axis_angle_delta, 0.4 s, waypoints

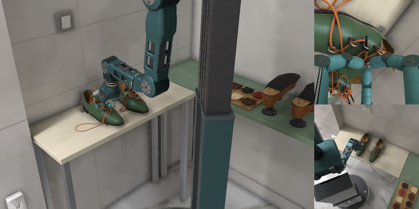R 336 -318 104, 40 -57 -72, 50 -52 69, 13, tips 0 -15 136, 13 7 136, -13 7 137. Base. Camera 148 1215 934, -4 -87 -49, -100 5 -1

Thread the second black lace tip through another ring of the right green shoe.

position: 1.1 1.2 -0.9; rotation: 0.19 0.23 -0.95 24.4; gripper: 1.6; thumb: 0.0 -0.1 -0.1; index: 0.0 0.1 -0.1; middle: -0.1 0.1 0.0
base: 0.0 0.0 0.0
